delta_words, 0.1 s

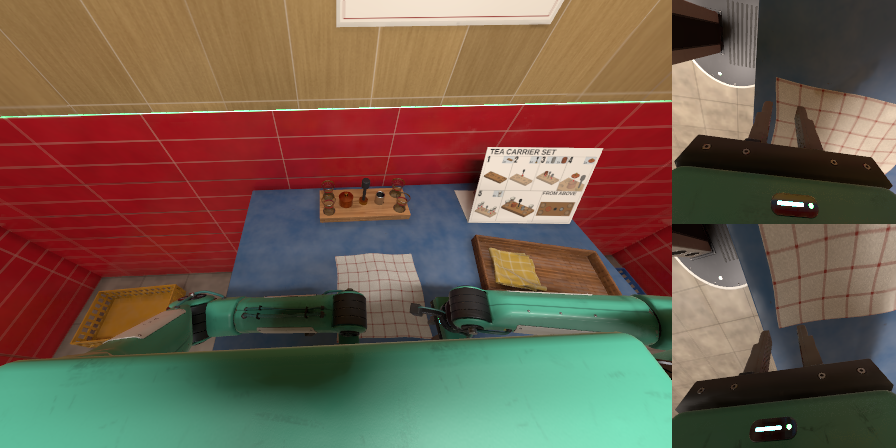R 279 689 144, 0 100 0, 0 0 100, 34. L 29 694 139, 1 100 1, -3 -1 100, 30. Base. Camera 752, 0 80 60, 100 0 0

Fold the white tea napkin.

R left 4 down 5 near 3 ccw 1 L right 0 B500500500
